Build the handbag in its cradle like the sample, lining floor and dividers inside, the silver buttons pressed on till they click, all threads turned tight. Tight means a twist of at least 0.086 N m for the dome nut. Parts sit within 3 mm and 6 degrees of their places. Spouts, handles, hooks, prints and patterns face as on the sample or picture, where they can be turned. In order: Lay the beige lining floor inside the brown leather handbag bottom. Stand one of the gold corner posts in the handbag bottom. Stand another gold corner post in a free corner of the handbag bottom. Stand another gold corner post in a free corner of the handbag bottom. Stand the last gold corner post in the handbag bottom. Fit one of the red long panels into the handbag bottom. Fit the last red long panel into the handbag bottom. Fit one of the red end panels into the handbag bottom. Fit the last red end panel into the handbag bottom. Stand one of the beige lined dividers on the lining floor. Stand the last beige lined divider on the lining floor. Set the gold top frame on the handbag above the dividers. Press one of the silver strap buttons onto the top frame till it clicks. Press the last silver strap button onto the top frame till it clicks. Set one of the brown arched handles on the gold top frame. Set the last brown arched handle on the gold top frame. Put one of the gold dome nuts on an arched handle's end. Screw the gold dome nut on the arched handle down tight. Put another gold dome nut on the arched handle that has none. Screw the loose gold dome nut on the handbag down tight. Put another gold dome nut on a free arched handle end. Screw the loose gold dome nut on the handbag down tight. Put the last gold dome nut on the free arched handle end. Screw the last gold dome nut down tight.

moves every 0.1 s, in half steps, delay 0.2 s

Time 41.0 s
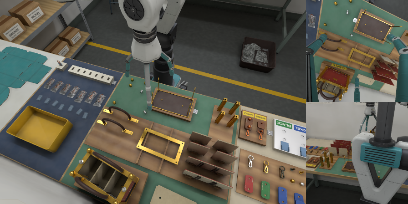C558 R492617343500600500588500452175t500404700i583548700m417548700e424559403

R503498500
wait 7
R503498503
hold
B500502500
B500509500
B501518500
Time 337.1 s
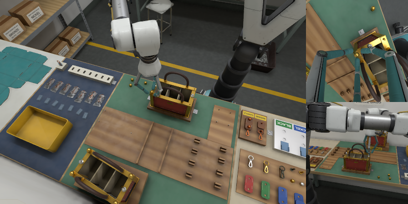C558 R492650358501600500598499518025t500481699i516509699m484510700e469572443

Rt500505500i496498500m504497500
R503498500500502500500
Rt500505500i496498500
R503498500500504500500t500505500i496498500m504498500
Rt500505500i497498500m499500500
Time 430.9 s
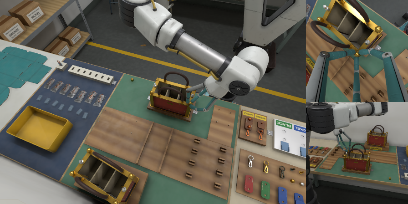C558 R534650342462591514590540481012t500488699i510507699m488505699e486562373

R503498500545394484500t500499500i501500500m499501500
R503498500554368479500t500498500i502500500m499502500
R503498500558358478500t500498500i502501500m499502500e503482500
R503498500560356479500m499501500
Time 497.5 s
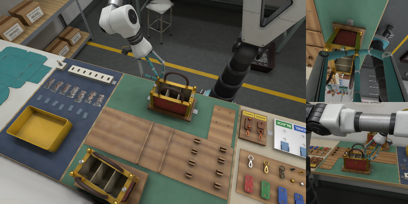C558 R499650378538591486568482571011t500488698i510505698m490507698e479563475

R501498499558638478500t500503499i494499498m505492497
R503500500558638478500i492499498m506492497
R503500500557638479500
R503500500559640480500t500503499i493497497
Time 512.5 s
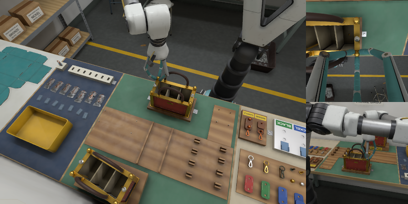C558 R500650378500600500438500579012t500487699i510506699m490506699e473574462

R503496500500588500500t500512496i483493493
R503494500500592500500
R503494500500592500500t500508498i487499496m508491496
R503494500500592500500i486500496m507489496
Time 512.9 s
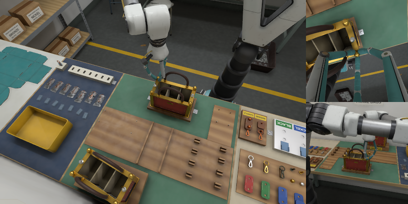C558 R500651378500600500468500595010t500488698i511503699m492507699e473574462

R503496500500588500500
R503496500500564500500i486501496m507487496
Rt500509497i485499495m507486495
Rt500510496i484498494m508483494
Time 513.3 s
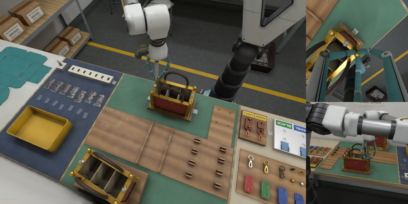C558 R500650378500600500518500598011t500488699i511504699m492509699e473574462

Rt500512496i484495494m510482493
R506496500m511481493
Rm510481493
R506496500500484500500t500506498i492498498m506491497
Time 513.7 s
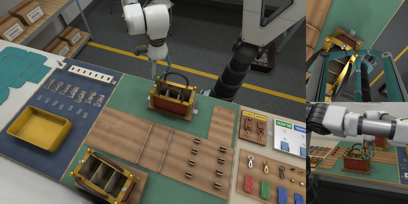C558 R499651378500600500533500594010t500488699i508505698m492509699e473574462

R506496500500456500500t500501500i500501500m500501500
R506496500500430500500t500499500i501501500m499501500
R506496500500414500500t500499500i501501500m499500500
R504496501500408500500t500498499i501500499m498500499
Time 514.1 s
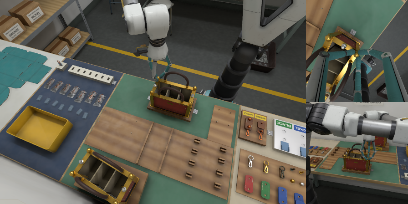C558 R500650378500600500526500596011t500487699i509505699m492510699e473574462

R503496500500406500500t500497500i501500499m498501500
R503498500499404501500t500497500i502501499m497502500
R503498500499404501500t500499500
R503498500499420501500i503501500m497501500
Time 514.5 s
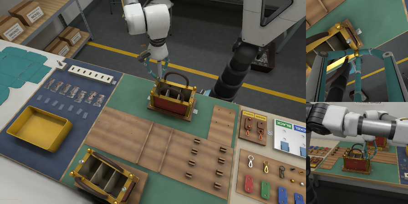C558 R500650378500600500478500598016t500484699i511507698m490510699e473575462

R503498500500450500500t500499500i503501501m497499500
R503498500500476500500i503501501
Rt500499501i502501501m498498501
Rt500499501
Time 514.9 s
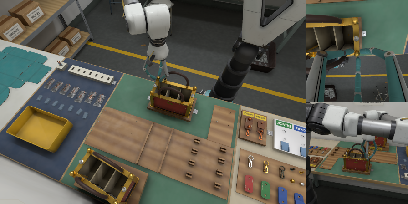C558 R500650378500600500438500578022t500483699i514508698m486511699e473574462

Rm499499500
Rt500503500i498499500m503498500
Rt500505500i496498500m505497500
R503496500500502500500t500505500
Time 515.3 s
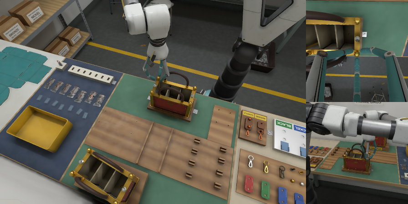C558 R500650378500600500435500576023t500482700i516509699m485509700e473574462

R504496501500504500500t500505500i496498500m505497500
Rt500505500i496498500m505497500
R503498500t500500499i496498500m501499499
R503498500501502501500t500504499i496498499m505497498
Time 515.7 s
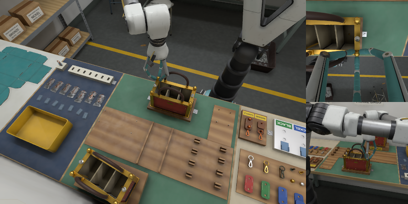C558 R500650378500600500436500577013t500487700i512506700m489506700e474574462

R503498500501504501500t500510497i490495496m511493495
R503498500500508500500t500512496i488494495m514492494
R503498500500530500500
R501496501500556500500i489493495
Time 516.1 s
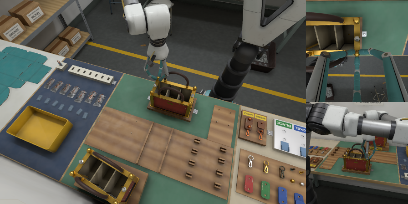C558 R500650378500600500437500578011t500488700i510506699m490506700e473575462

R501496501500578500500m512491495
R501496501500588500500i487494495m512491495
R501496501500592500500t500512495i484494493m513489494
R501496501500592500500t500514495i481495493m514487494e502488507
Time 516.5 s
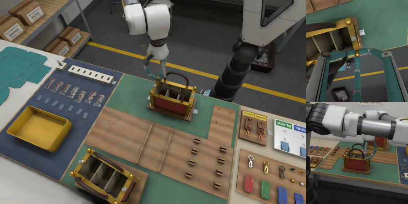C558 R500650378500600500462500593011t500488699i512504699m492507699e473575462

R503496500501592501500t500512496i484497494m512486494
R503496500501588501500t500510497i485500495m509486495
R503496500501564501500t500512496i482500494m510484494
R503496503499538501500t500513496i480500494m511482493
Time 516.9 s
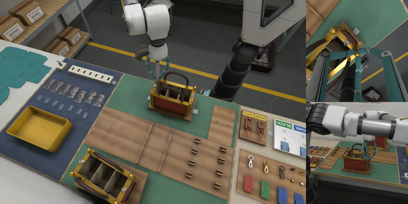C558 R500651378500600500512500599010t500489699i512502699m493509699e473574462

R504496501t500514495i480500493m511480492
Ri480501493m511479492
Ri479502493m511478492
Ri479503494m510478492
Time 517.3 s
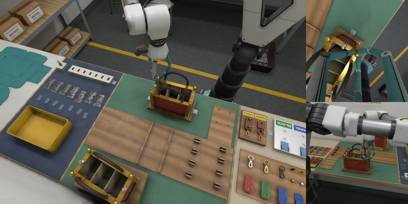C558 R500651378500600500533500594010t500489699i511501698m493509699e473574462

R504496501500480500500t500507498i490500497m506490497
R504496501500444500500t500501500i500499500m501500500
R504496501500412500500t500499500i501500500m499500500
R503496500500390500500t500499500i501501500m499501500
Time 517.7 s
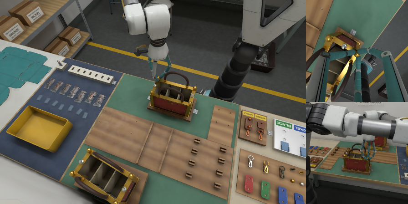C558 R500650378500600500529500596011t500488699i511501699m493509700e473574462

R503496500500404500500t500498499i501501499m498501499
R503498500500436500500t500498499i502501499m498501499
Rt500495500i504504500m494501500
Ri503505501m494500500
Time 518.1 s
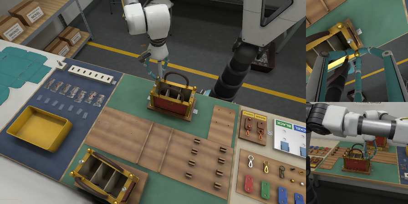C558 R500650378500600500473500596016t500485699i514503698m490511699e473574462

Ri501505501m496499500
hold
R503494500m499499500e503484506
R503482500e503482506
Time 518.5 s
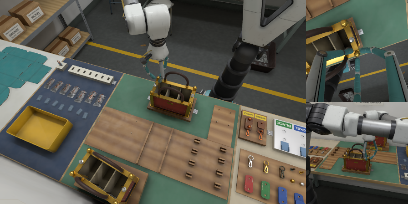C558 R500650378500600500468500595024t500481699i516509699m484510699e473574462

R501464501e503476508
R498440509
R489418515
R483396522
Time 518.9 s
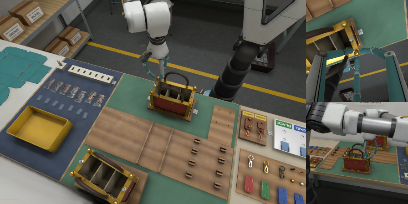C558 R500647378500600500469500595025t500481699i516509699m484510699e473573462

R480384525t500497500i503502500m497502500
R480384525t500491500i508505500m492504500
R483394522t500488500i510506500m490506500
R489416517
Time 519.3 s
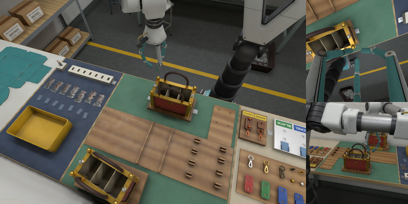C558 R497632381500600500469500595029t500479699i518510699m482511699e475567466

R493438513
R498464509
R499480504
R501492501
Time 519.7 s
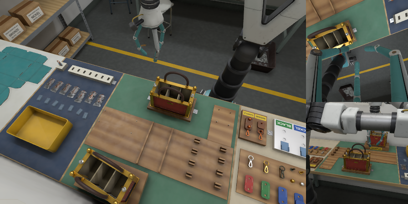C558 R494619384500600500469500595050t500468699i527515699m473516699e476563468

hold
hold
hold
hold
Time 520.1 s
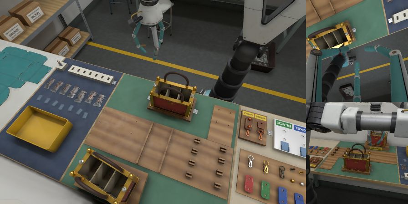C558 R494618384500600500469500595050t500468699i527515699m473516699e476563469

hold
hold
hold
hold
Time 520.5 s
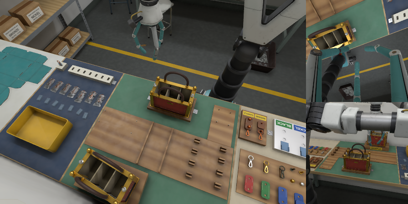C558 R494618384500600500469500595050t500468699i527515699m473516699e476563468

hold
hold
hold
hold
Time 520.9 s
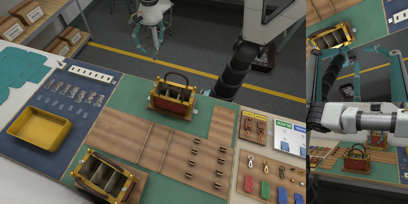C558 R494618384500600500469500595050t500468699i527515699m473516699e476563468

done
